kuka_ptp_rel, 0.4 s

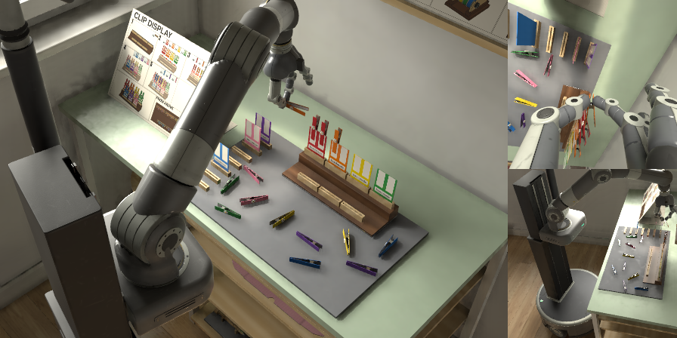R joints -15 43 29 77 -46 72 0, 632 353 209, 10 0 -99, 87 48 9, 3, tips 0 -16 175, 30 99 175, 0 10 177, -30 99 175. Torso joints 731. Base. Camera -231 -852 1361, 38 61 -69, 84 -54 0

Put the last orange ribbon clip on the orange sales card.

PTP_REL {A1 17.71, A2 -6.96, A3 8.64, A4 9.33, A5 16.90, A6 -12.32, A7 -2.88}
GRIP(0.0)
SET_thumb({thumb_x 0.0, thumb_y 3.2, thumb_z -1.6})
SET_middle({middle_x 0.0, middle_y -4.2, middle_z -2.7})
SET_ring({ring_x 0.0, ring_y -4.1, ring_z 1.1})
